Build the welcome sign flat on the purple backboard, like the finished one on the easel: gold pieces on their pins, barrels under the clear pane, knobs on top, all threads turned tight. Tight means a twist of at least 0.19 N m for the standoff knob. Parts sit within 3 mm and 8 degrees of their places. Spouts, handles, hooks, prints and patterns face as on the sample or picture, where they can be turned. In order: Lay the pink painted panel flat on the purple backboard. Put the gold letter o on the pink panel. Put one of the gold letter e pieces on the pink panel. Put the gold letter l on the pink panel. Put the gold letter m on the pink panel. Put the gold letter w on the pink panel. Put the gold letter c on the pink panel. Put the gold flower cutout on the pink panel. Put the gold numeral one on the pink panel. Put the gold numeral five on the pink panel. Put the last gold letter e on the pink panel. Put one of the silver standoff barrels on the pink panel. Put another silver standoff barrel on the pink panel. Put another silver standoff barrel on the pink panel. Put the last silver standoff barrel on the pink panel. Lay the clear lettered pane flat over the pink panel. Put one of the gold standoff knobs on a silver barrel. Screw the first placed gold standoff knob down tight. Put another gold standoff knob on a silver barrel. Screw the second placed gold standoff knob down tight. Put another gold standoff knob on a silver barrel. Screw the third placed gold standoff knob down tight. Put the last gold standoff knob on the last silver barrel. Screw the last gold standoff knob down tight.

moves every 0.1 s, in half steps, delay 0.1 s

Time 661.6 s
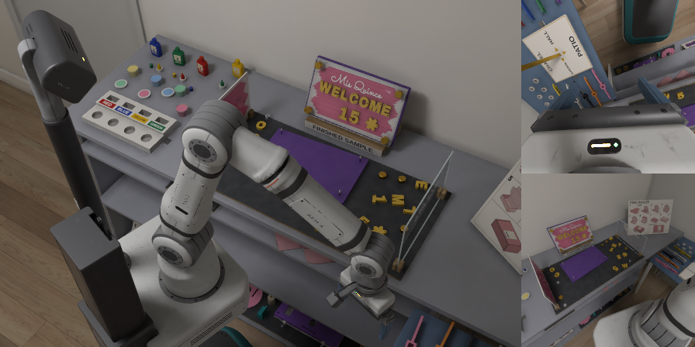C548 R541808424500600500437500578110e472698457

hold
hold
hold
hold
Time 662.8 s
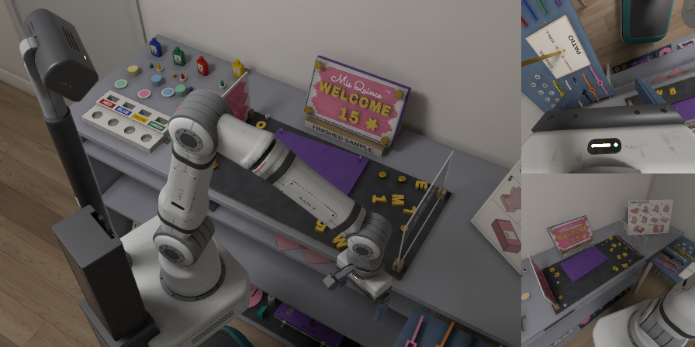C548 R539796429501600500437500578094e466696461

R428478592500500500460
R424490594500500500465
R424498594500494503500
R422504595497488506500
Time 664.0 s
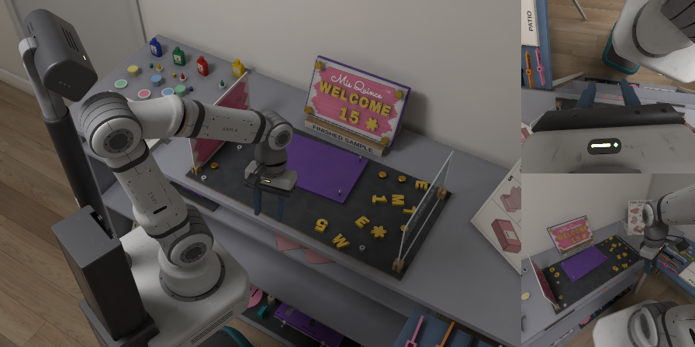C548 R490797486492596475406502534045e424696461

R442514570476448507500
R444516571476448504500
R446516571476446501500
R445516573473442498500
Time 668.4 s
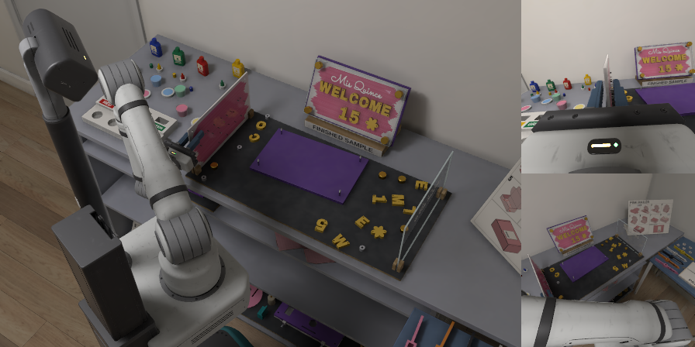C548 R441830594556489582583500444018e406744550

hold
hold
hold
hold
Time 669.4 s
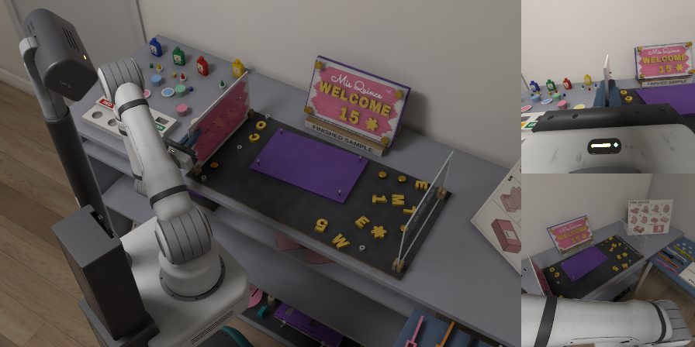C548 R441828594556491583583500444004e407742549

R504450501501504496500
R510462502500510492500
R520478506495516486500
R534490509488524479500
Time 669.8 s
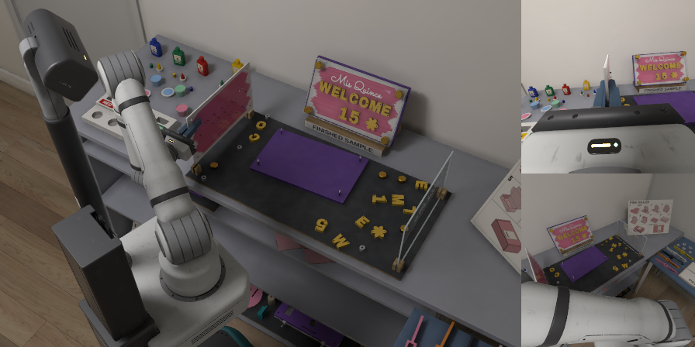C548 R442819594557490581582498442004e410732543

R546496513481532474500
R554498515475536471500
R556498515471538470500
R558498514469538471500
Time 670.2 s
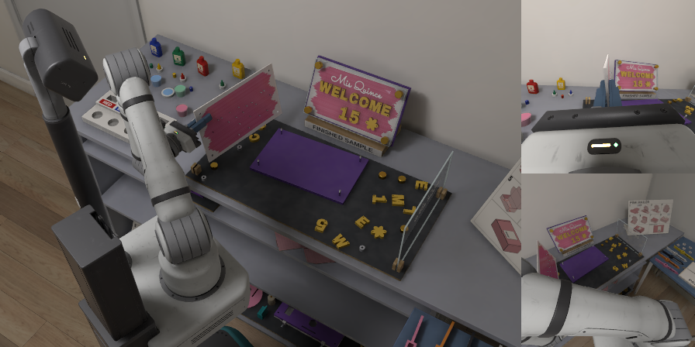C548 R452817597574490567563474427004e414732545

R558498514466538474500
R558498514464538477500
R556498515464538480500
R556500515461538482500
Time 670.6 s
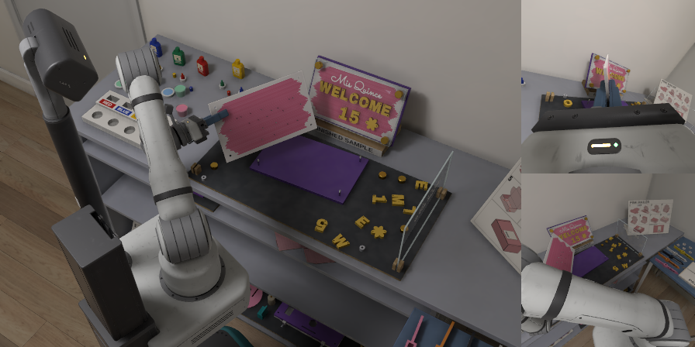C548 R464817600589490544532444423004e420735549

R558504514459538487500
R558508514458538491500
R558512514456536495500
R558516517456536498500
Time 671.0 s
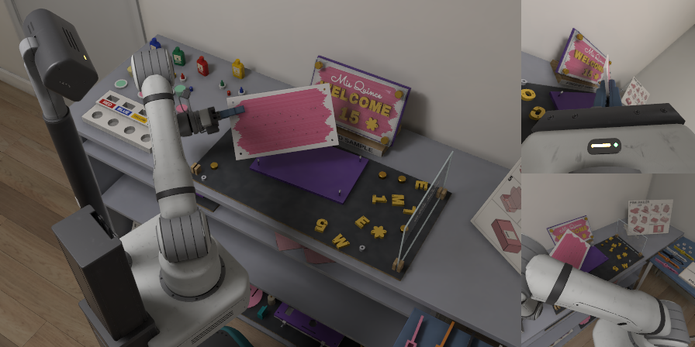C548 R477819603598492519505421439004e427740554

R559522515456536504500
R559528515456536509500
R559534515460534513500
R559540515463534516500
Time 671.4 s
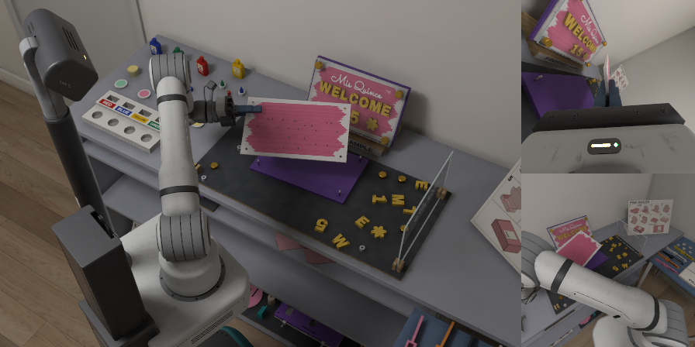C548 R490824607600498492496405469004e436748560

R556544515467530518500
R549548514476524518500
R541552511486518514500
R532552510494512511500
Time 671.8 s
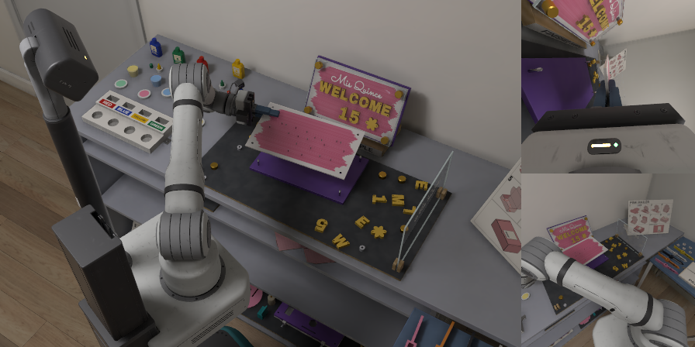C548 R502834610594508468506401491004e445761566

R521550507497506506500
R508542503499502501500
R503530500
R501516499
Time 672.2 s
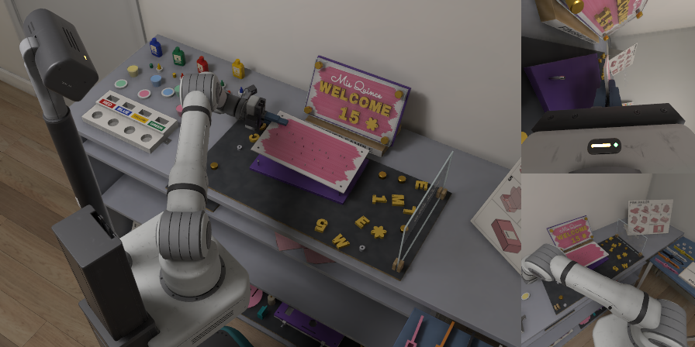C548 R507844612591513462511401493004e449772569

R500506497
R499500499496500499500
hold
R500498500
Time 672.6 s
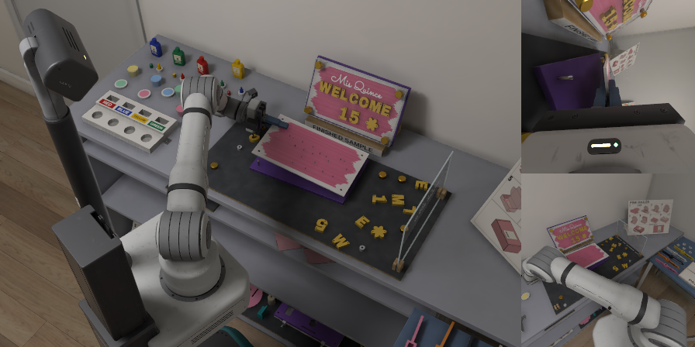C548 R507847612591513461512401493004e450774569

R500498500
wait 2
R499500501
R500504503
R500506506497500500500
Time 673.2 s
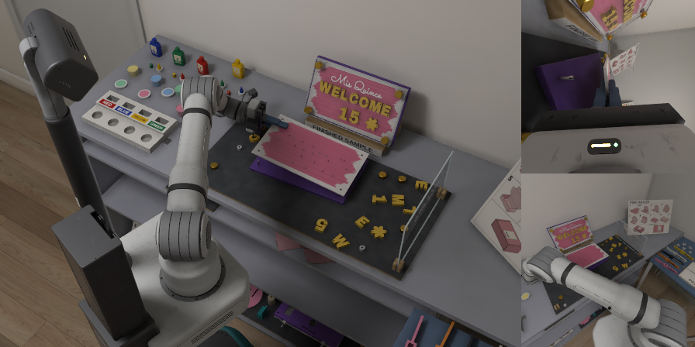C548 R507848612591513461512401494004e450775569

R500506506
R500508503
R500508500
R499506499
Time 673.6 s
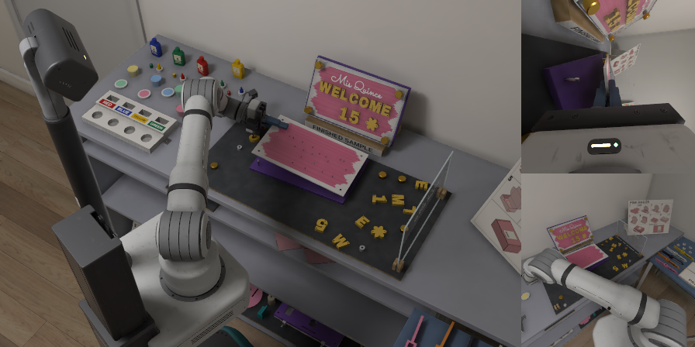C548 R507850613591514461512401494004e450777570

R499504499
R497504500
R496504501499500501500
hold
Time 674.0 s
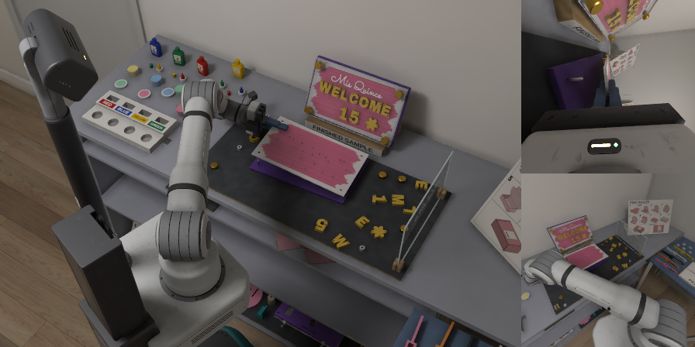C548 R507851613591512461511401495004e449779570

R497502503
R497502503
R497500500
hold
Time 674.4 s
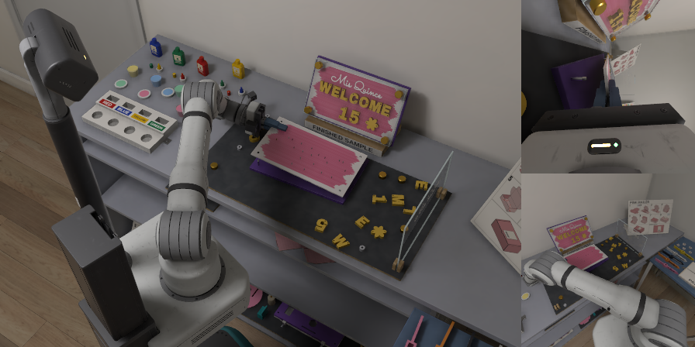C548 R506852614591513462512401495004e449779570

R497498500
hold
hold
R497498500500500500540
R497498500500500500540
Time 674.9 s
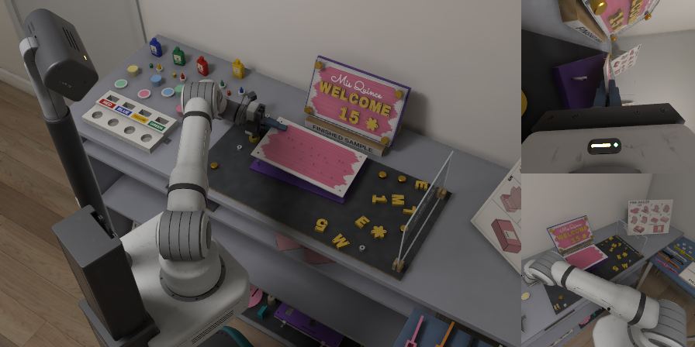C548 R506852613591513462512401495004e449779570

R497498500500500500540
R500498500499500499540
R500496500499502499540
R500496500500502500538
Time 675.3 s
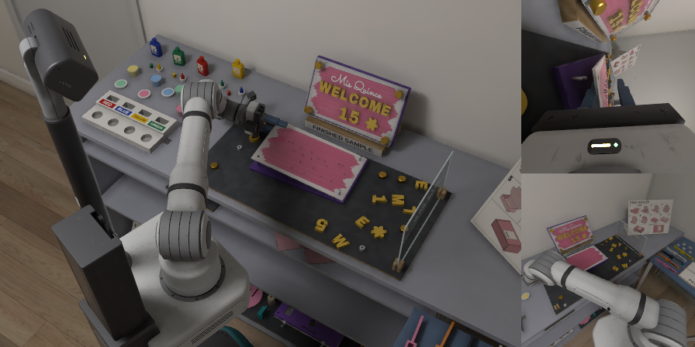C548 R506851614591513462512401495038e449779570

R500498500500500500500
R500498497499500499528
hold
R500498500
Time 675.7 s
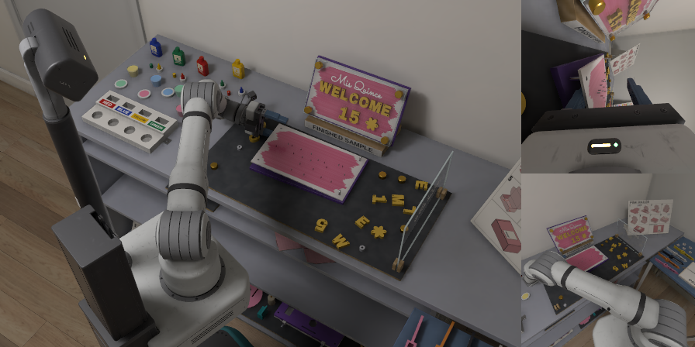C548 R506851613591512461511401495074e449779570

R500498500
hold
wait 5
R494500503504500504500
R489500505507500510500
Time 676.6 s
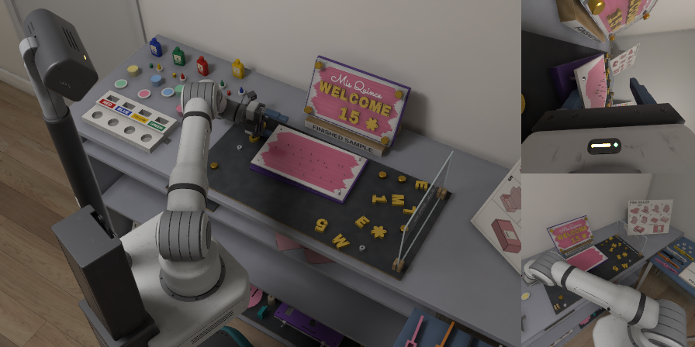C548 R506851613591512461511401495079e449780570

R482502507512500521500
R477506508519500534500
R479508507523500544500
R483508503526500550500
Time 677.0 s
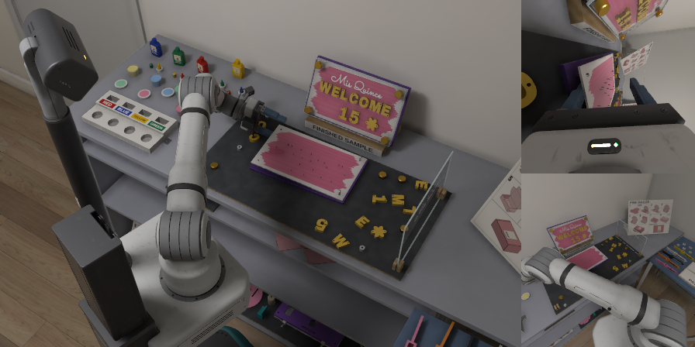C548 R503852615589526462523403488079e448772569

R490510501529500553500
R494512500529500550500
R500512497526500547500
R503512497522500540500
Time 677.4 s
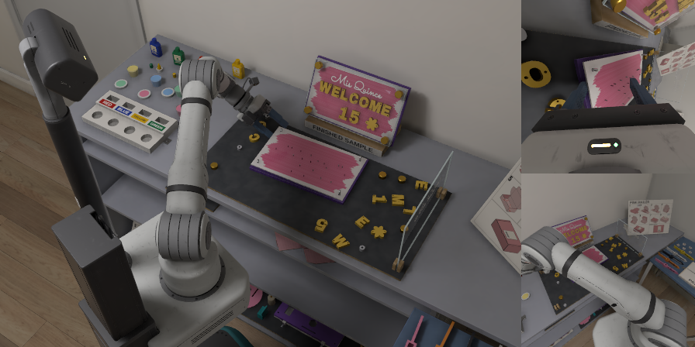C548 R500855615570566474558426468079e452754563

R504510499515500530500
R503506497510500519500
hold
R500500500
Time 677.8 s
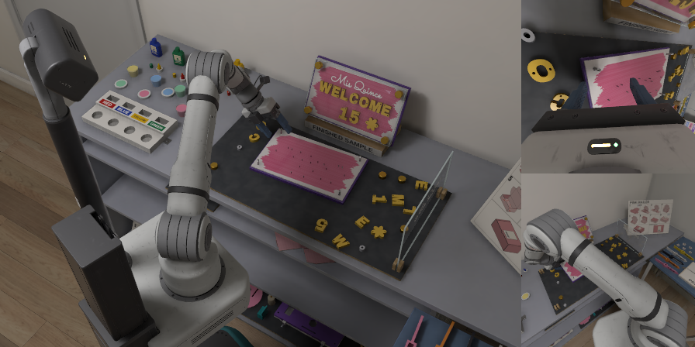C548 R501857615553583483573445459079e458745558

hold
hold
hold
hold
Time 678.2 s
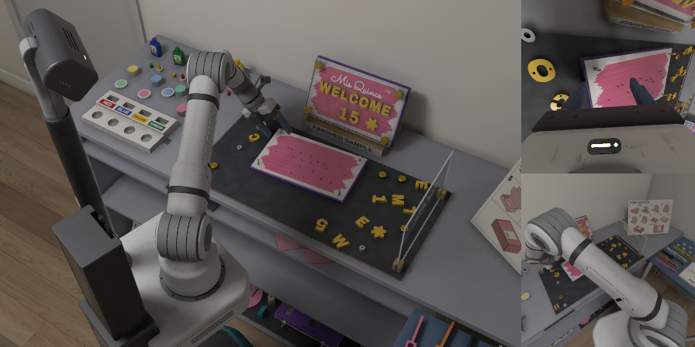C548 R501857615552584483574446459079e459745558

hold
R500486500501502501500
R497472503501506504467
R489470508504526510500
R480478517508550517500
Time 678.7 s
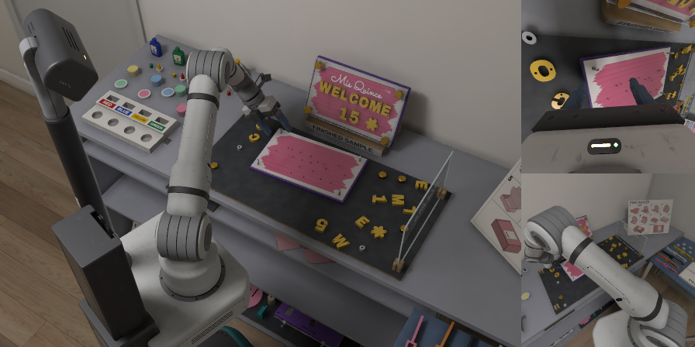C548 R500854615551585483573447457077e459744557

R471488528514572523500
R465494536522588526500
R463498542528594523500
R464502543531594520500
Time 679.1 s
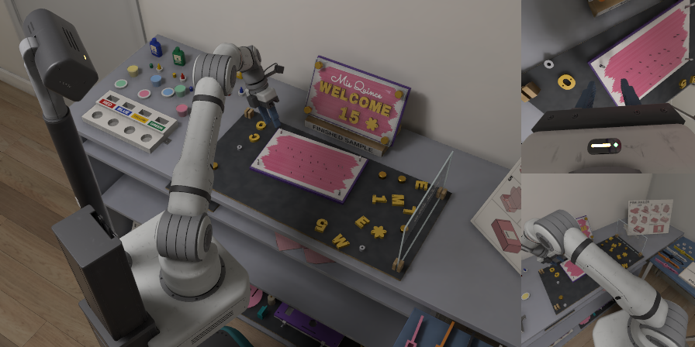C548 R494851621525593473549464420046e463749559

R467508543534592515500
R471512545535590508500
R478518538530578502500
R485526528523560498500
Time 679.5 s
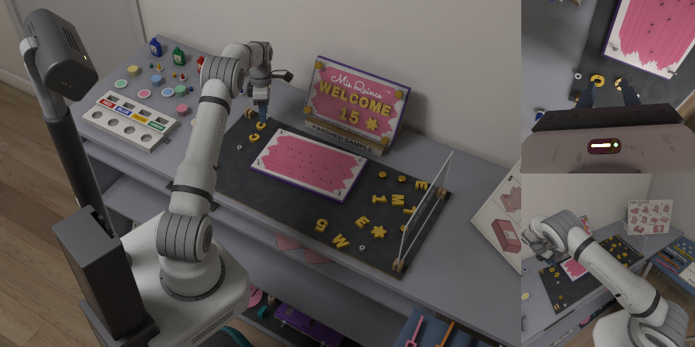C548 R487852631500599490486490402046e467750558

R493528515513532499500
R497524506506510500500
R500516500
hold
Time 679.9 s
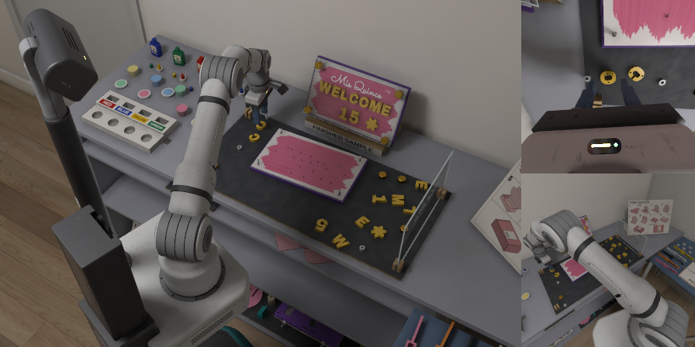C548 R485857635499600500458500409046e466750559

hold
hold
R500500500
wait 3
R500508500
R500518500
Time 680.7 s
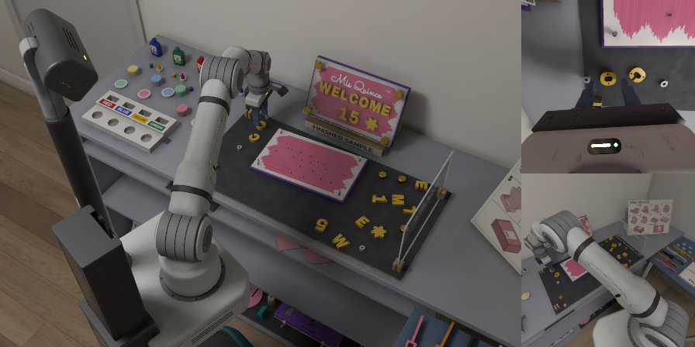C548 R485858635500600501458501409046e466751559

R500528500
R500532500
R499526499
R500514500500500500477
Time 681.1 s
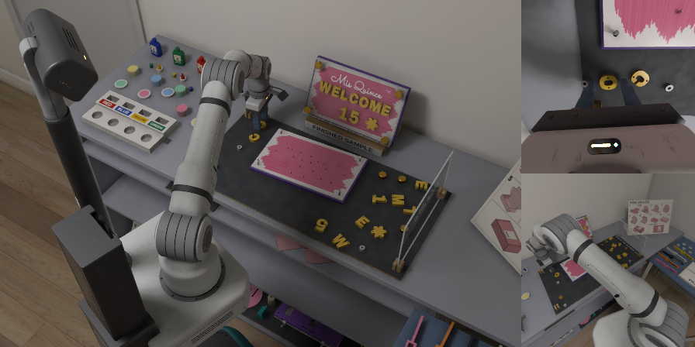C548 R485864635500600501458500409046e467754560

R500508500
hold
hold
hold
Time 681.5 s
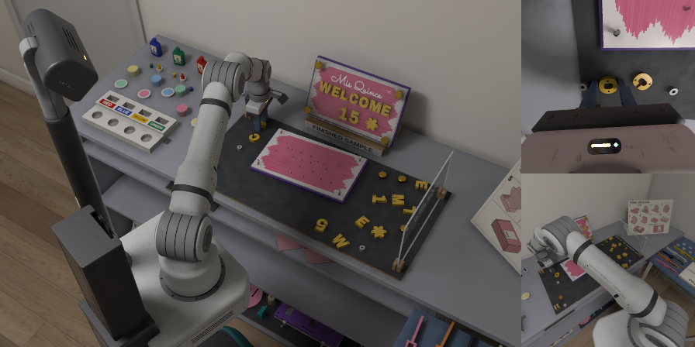C548 R485866635499600501458500409033e467755561

hold
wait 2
R499486499
R503470494
R519454479500502500500
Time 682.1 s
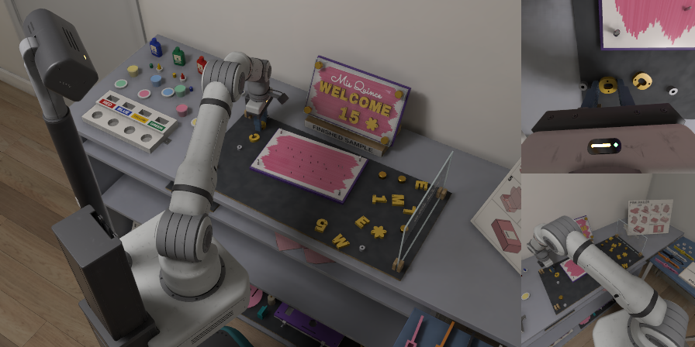C548 R485865635499600501458500409033e467755561

R539448462
R560456439500502500500
R579470421499504499500
R588482412497504500500
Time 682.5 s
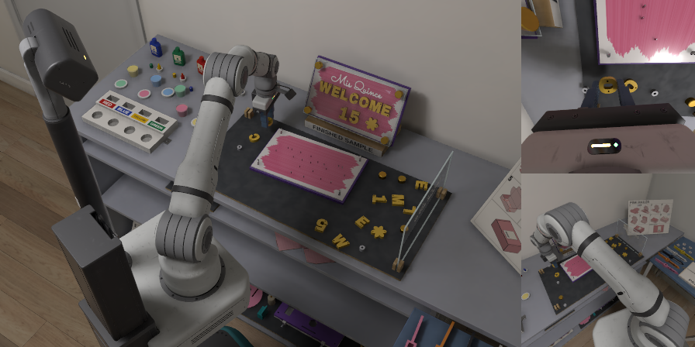C548 R491857629500600501458501409033e470744554

R588490410499504501500
R588496410500504500500
R586498411499504499500
R582504415499504499500
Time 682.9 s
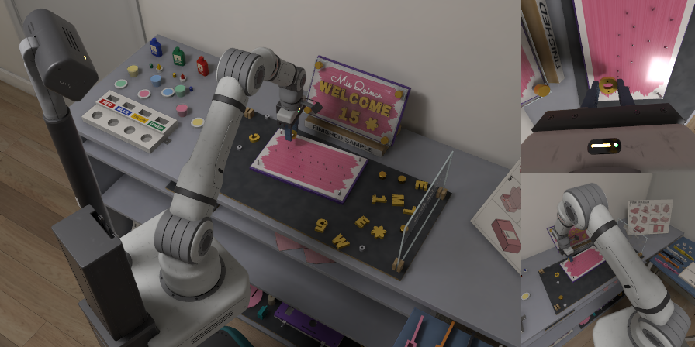C548 R512853607499600501454501411033e481735544

R578510422499504499500
R562518437500504500500
R543524455
R523526475
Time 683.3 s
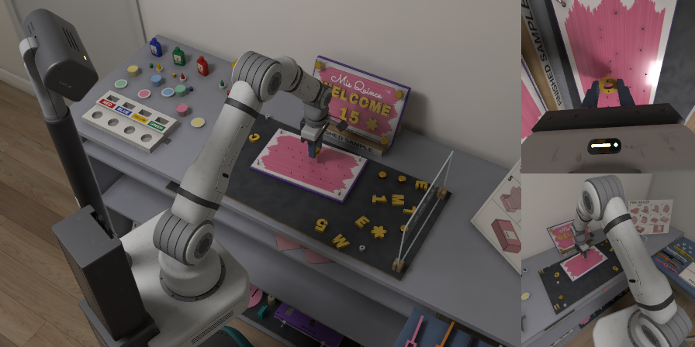C548 R528855590500600501451500413033e490733536

R510520490
R501510499
hold
R500500500
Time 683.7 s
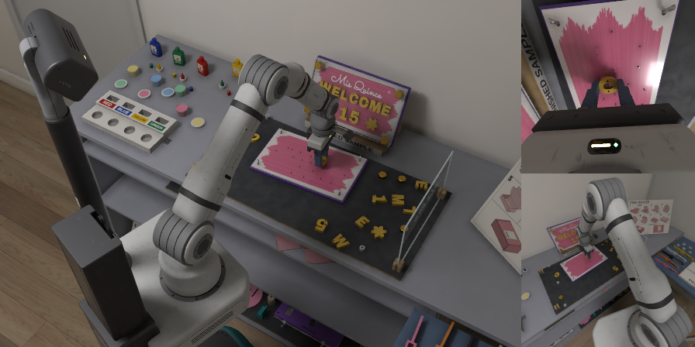C548 R532860587500600501451500413033e493735536

hold
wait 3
R499500501
R499502501500502500500
R500504500
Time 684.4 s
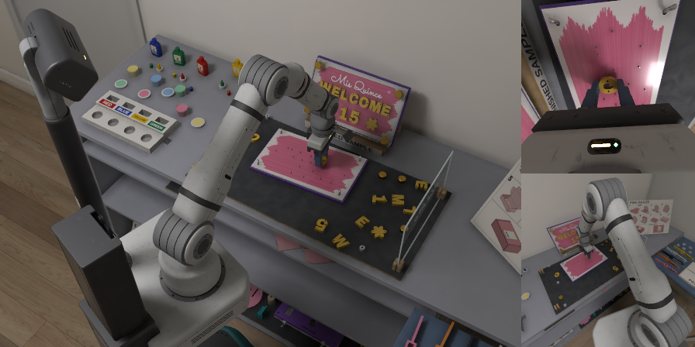C548 R532860587500600501451500413033e493735536

R500506500
R500506500
R500506500
R500506500
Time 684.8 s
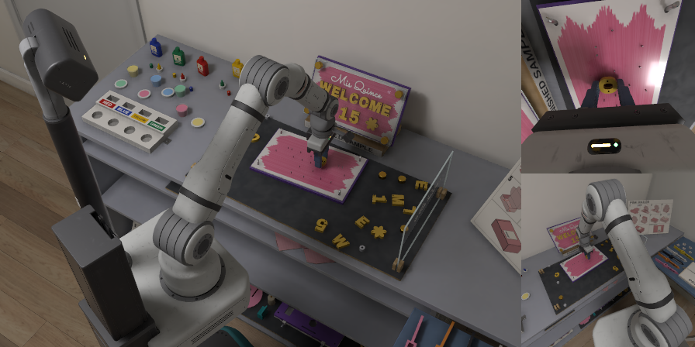C548 R532861587500600501451500413033e493736536

R500506500
R499504499
R499502499
R500502500500500500510
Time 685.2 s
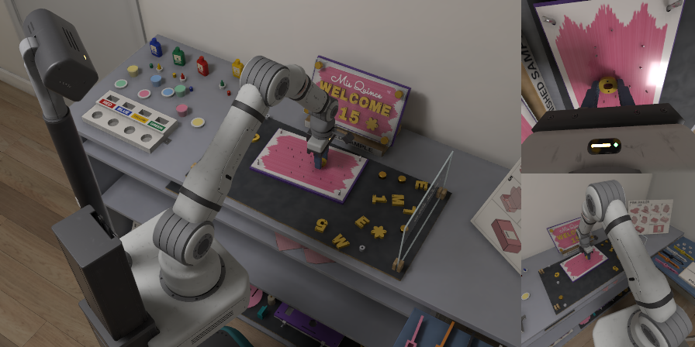C548 R532862587500600501451500413033e494736537

R500502500500500500509
R500500500
hold
hold
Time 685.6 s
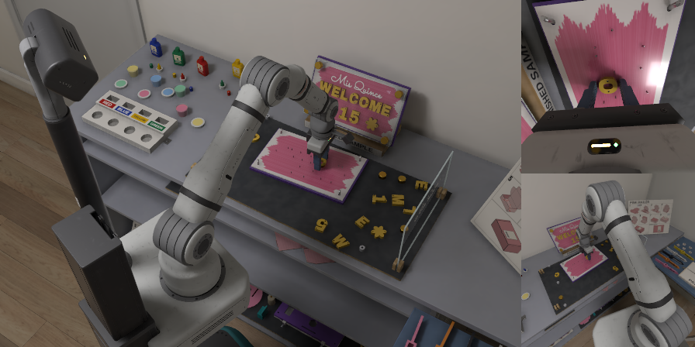C548 R532863587500600501451500413042e494737537

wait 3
R501488499
R503474494500502500505
R509462478500504500500
R518458458500506500500
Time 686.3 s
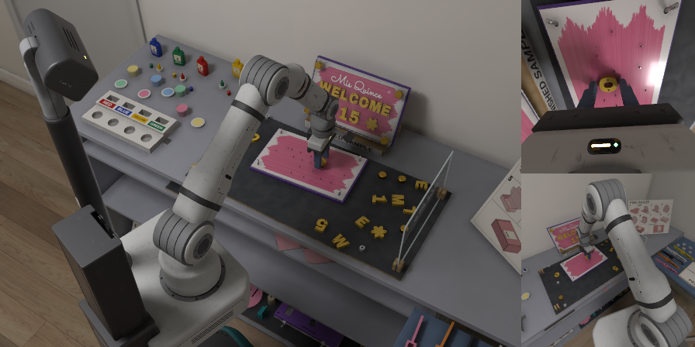C548 R532860587500600501450500413042e493735536

R531464431500512500500
R544474410500518500500
R550484399500520500500
R550490396499520499500
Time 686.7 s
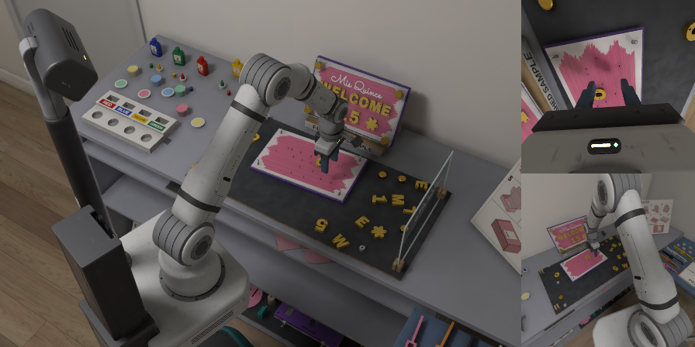C548 R537853575500600501444501417047e495727526

R548496395499520499500
R547500396500520500500
R547506399499520501500
R545510406497520500500
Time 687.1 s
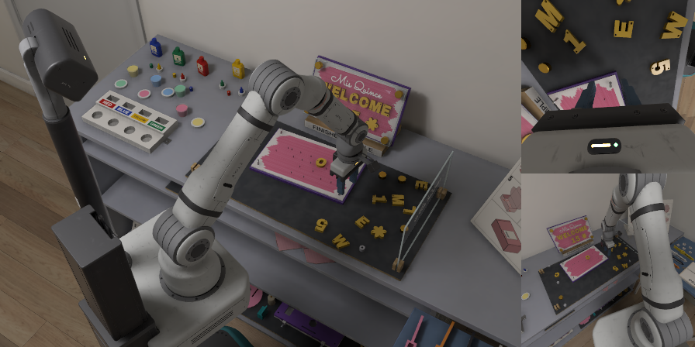C548 R549852550500600501431501428047e501723513

R537518423499516499500
R525524442500512500500
R515524469500508500500
R506522489
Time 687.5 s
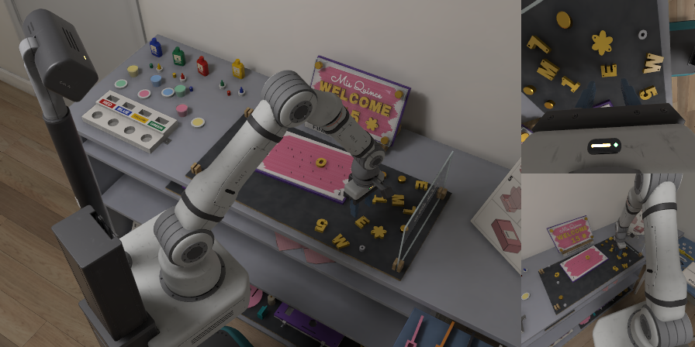C548 R557855532500600501422501437047e507724505

R501512499
R500504500
hold
hold
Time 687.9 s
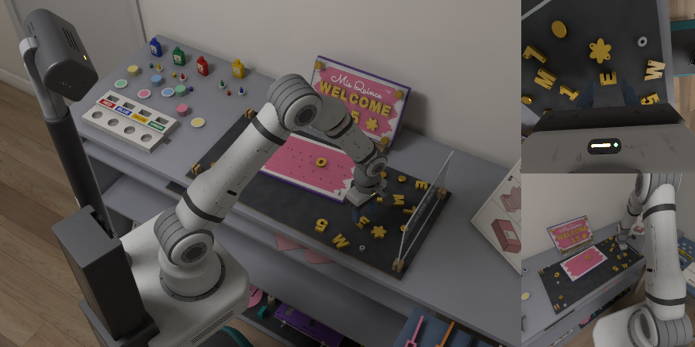C548 R557858531500600501421501438047e509726505

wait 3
R500508500500498500500
R500518500
R500530500
R500534500500498500500
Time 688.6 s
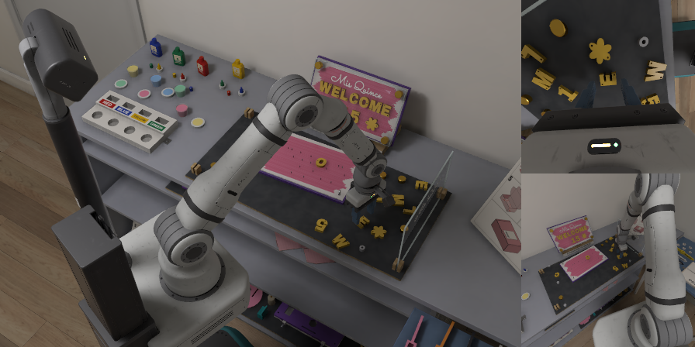C548 R557860531500600500422500438047e510727506

R500526500
R499514499500500500477
R500506500
hold
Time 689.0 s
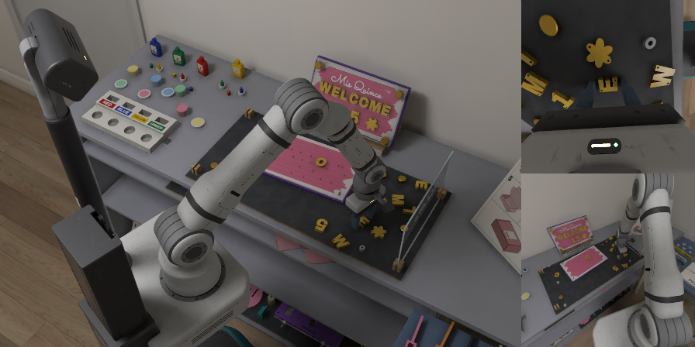C548 R557866531500600500422500437045e512730507

hold
hold
hold
hold
R500488500
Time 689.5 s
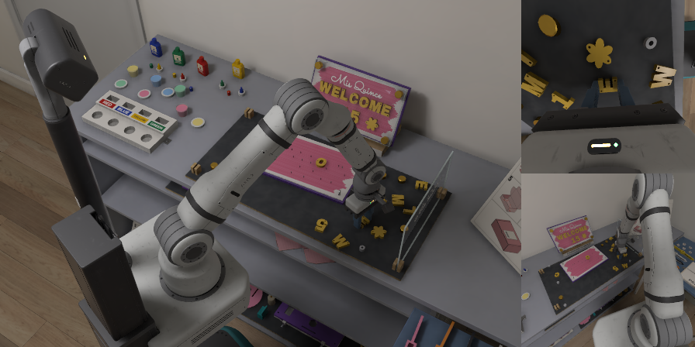C548 R557866531500600500422500437032e513731507

R499472504
R494454520500496500500
R489446541500490500500
R485454573500484500500
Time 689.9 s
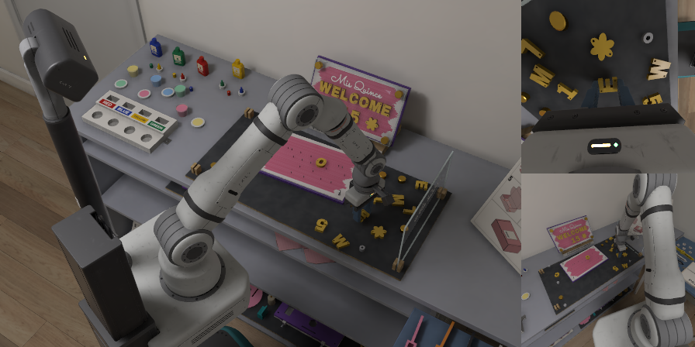C548 R557859534500600501424501435032e510727507

R480468600500478500500
R477482617500474500500
R475494618500474500500
R476502610500474500500
